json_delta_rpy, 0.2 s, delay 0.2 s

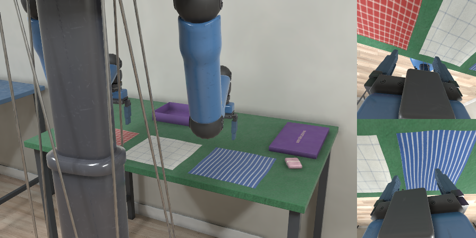R 504 -166 103, 0 0 -100, 0 -100 0, 94. L 462 243 137, 0 0 -100, 0 -100 0, 94. Base. Camera -848 -498 667, 88 32 -34, 34 -94 -2

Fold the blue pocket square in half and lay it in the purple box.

{"base": {"forward": 28.2, "left": 20.1, "turn_left": -2.5}}
